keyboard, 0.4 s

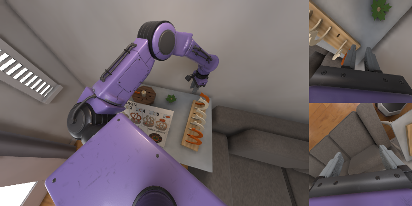R 564 242 -263, 0 100 0, -77 0 64, 94. L 262 552 427, -1 100 0, -18 0 98, 25. Base. Head 40 60. Camera 762, 0 87 50, 100 0 0

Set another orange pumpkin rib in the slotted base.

L> d58 f2 s12 e23
